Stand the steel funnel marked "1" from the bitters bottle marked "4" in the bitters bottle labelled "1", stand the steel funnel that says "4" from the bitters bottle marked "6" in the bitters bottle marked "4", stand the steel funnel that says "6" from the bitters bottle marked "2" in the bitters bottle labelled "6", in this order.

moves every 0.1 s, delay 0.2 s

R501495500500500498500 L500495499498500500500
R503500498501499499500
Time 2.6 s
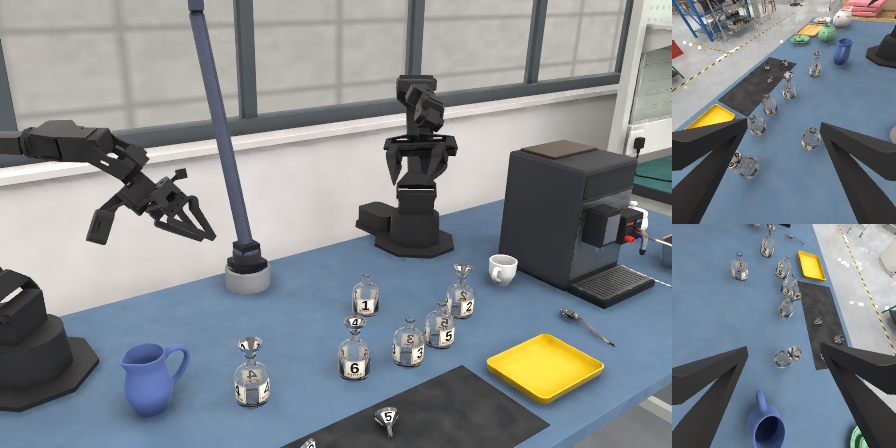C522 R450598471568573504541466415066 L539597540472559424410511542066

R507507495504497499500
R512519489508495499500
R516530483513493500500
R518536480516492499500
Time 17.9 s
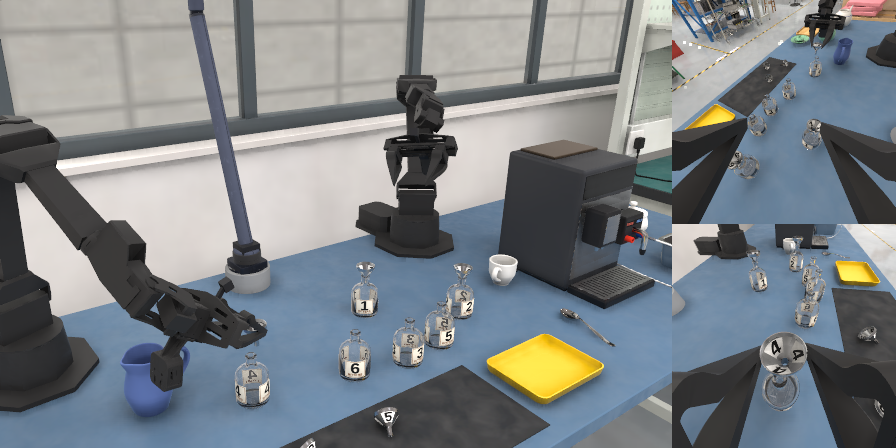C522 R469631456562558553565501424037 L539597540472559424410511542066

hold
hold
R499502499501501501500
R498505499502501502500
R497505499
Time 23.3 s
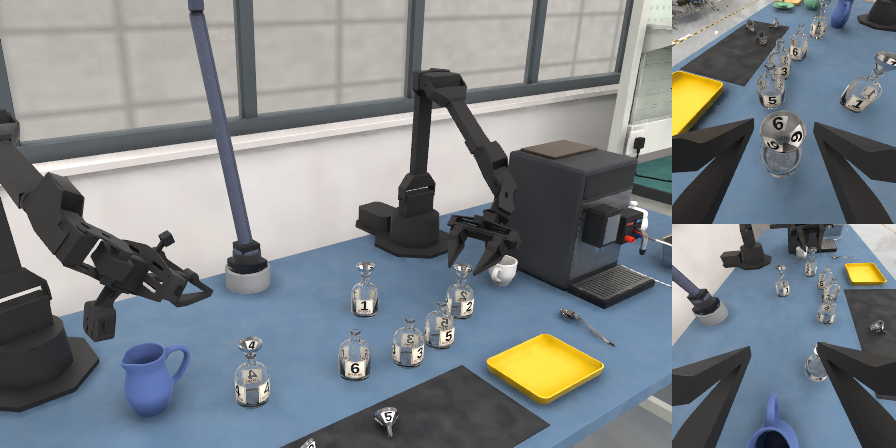C522 R448613461559559556564508424060 L565637524447559439423497564054

L500499499500499500476
hold
hold
L499499499499500500500
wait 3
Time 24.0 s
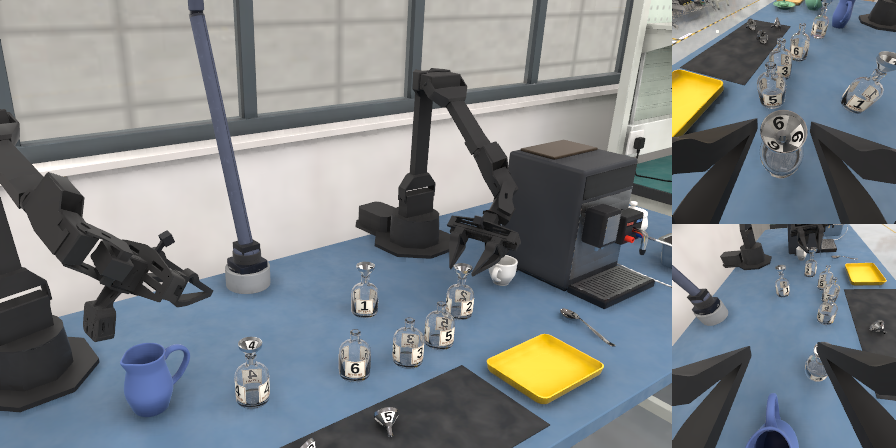C522 R448613461559559556564508424060 L565637524448559439423497563039

hold
L500494499498500500500
L501486498496500498490
L501479497494500497500
L501473497492500496500
L497467493492500496500
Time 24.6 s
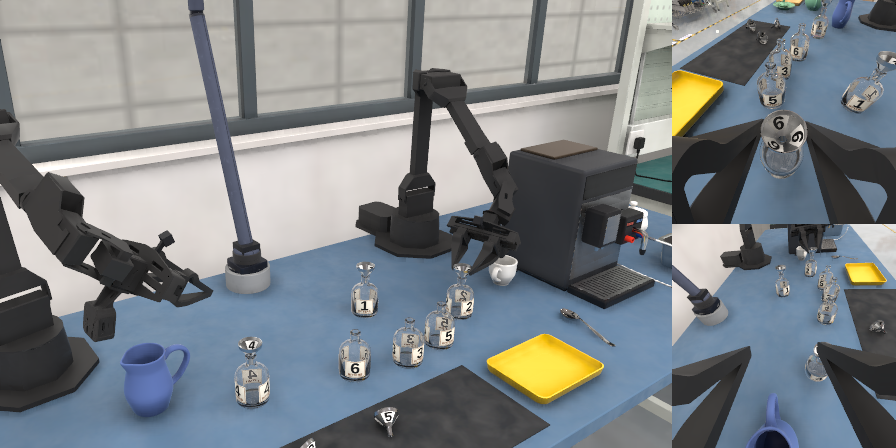C522 R448613461559559556564508424060 L565636524448559439423497563037

L490462486
L478465474496501499500
L466475461497502500500
L455486452498502501500
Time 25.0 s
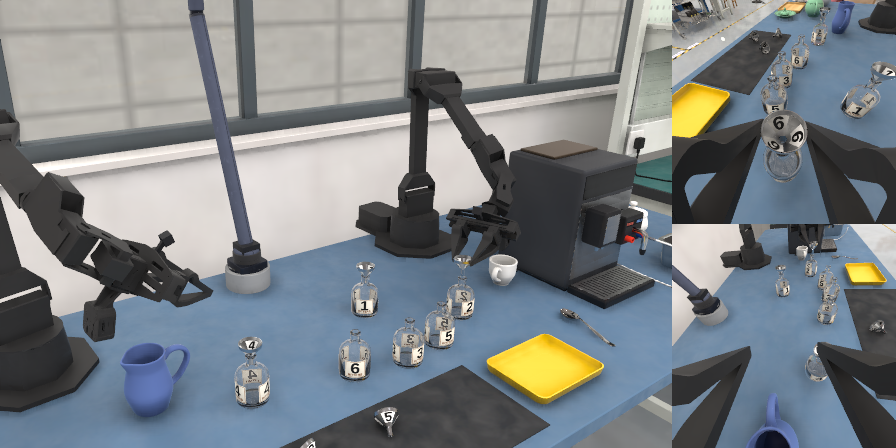C522 R448613461559559556564508424060 L563629522449557436422501563037

L449494446
L446496444499501502500
L445495444498501502500
L446493444498502502500
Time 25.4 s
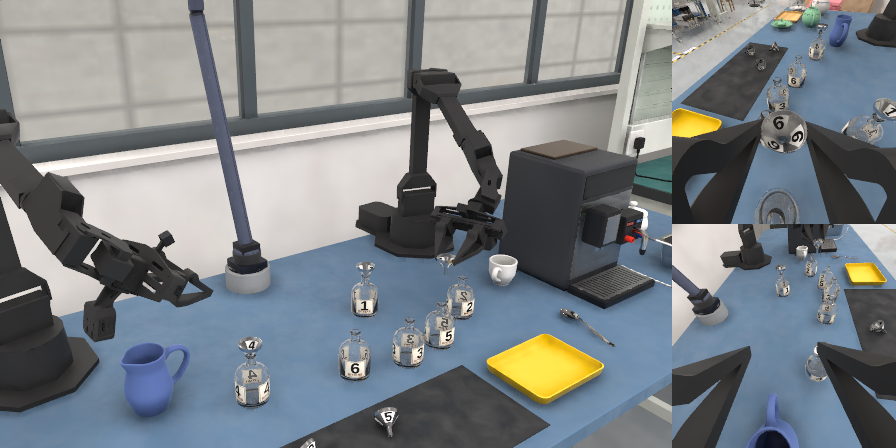C522 R448613461559559556564508424060 L549627508447557437424500565037

L446490444
L446489445498502501500
L445489445498502501500
L446489447497502501500
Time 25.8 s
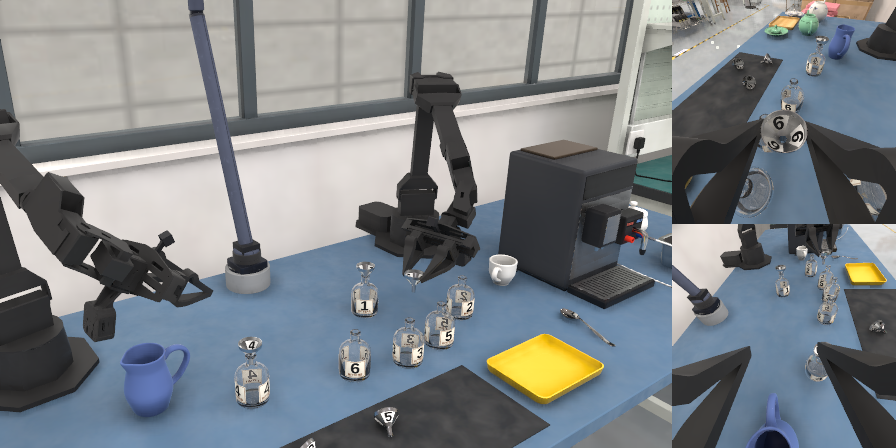C522 R448613461559559556564508424060 L532627492445556439425498566037

L449489450497501501500
L458491459497501501500
L471495470497501501500
L485499482
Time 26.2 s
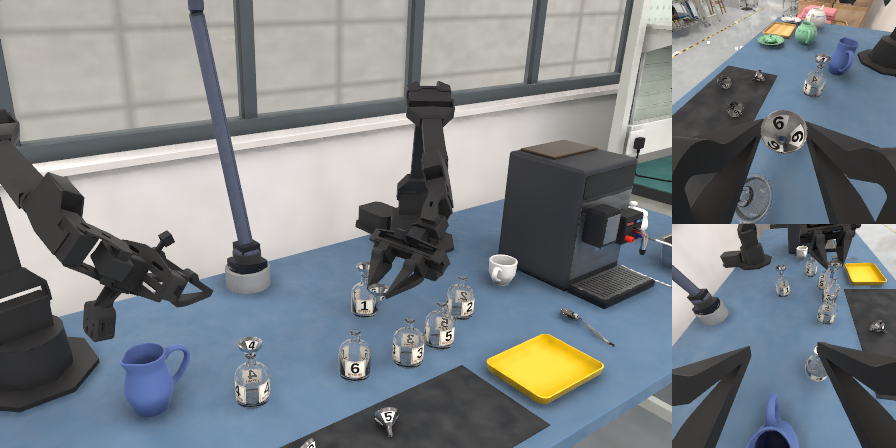C522 R448613461559559556564508424060 L515626477443556440426496567037

L496501491498500500500
L500500496
hold
hold
